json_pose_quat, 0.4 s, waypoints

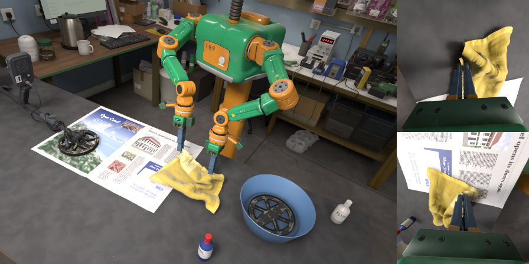R 383 100 75, 17 16 -97, -93 -31 -21, 2. L 352 238 27, 19 11 -98, 93 31 22, 3. Camera 898 605 721, -61 -50 -61, -70 71 11
{"right": {"position": [0.383, 0.100, 0.075], "rotation": [0.115, -0.810, 0.575, -0.022], "gripper": 0.002}, "left": {"position": [0.352, 0.238, 0.027], "rotation": [0.044, 0.578, 0.808, 0.102], "gripper": 0.003}}

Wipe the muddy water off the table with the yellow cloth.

{"right": {"position": [0.382, 0.100, 0.076], "rotation": [0.114, -0.810, 0.575, -0.022], "gripper": 0.000}, "left": {"position": [0.356, 0.251, 0.025], "rotation": [0.042, 0.579, 0.809, 0.099], "gripper": 0.000}}
